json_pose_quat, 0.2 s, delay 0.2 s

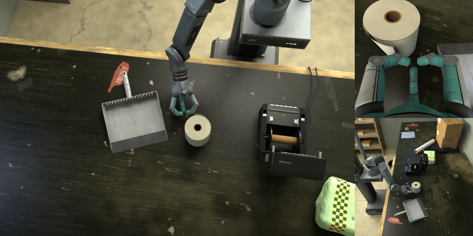R 581 -312 61, 75 19 -64, -5 -94 -33, 17, tips 0 -16 132, 14 8 133, -14 8 132. Camera 987 -227 1226, -31 -9 -95, -14 99 -5
{"arm": {"position": [0.581, -0.312, 0.061], "rotation": [0.146, -0.900, 0.090, -0.400], "gripper": 0.017, "thumb": [0.000, -0.016, 0.132], "index": [0.014, 0.008, 0.133], "middle": [-0.014, 0.008, 0.132]}}

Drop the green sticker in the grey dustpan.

{"arm": {"position": [0.586, -0.337, 0.074], "rotation": [0.115, -0.915, 0.073, -0.381], "gripper": 0.016, "index": [0.015, 0.008, 0.132], "middle": [-0.014, 0.007, 0.132]}}
